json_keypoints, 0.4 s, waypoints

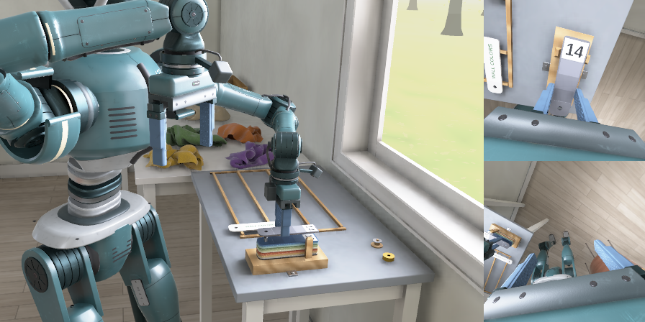R 376 -179 412, 0 0 -100, 0 -100 0, 110. L 360 224 102, 1 0 -100, 69 -72 1, 39. Base. Camera 869 -810 668, -49 81 -33, 85 53 3
{"right": {"points": [376.4, -179.0, 532.0, 376.5, -113.9, 412.1, 376.5, -243.9, 412.0]}, "left": {"points": [359.3, 224.3, 221.7, 380.5, 202.5, 101.9, 339.6, 245.1, 101.6]}, "base": [0.0, 0.0, 0.000]}

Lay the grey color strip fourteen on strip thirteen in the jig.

{"left": {"points": [359.6, 224.8, 205.2, 378.7, 205.4, 85.3, 341.7, 243.4, 85.0]}, "base": [-0.2, 0.0, 0.000]}
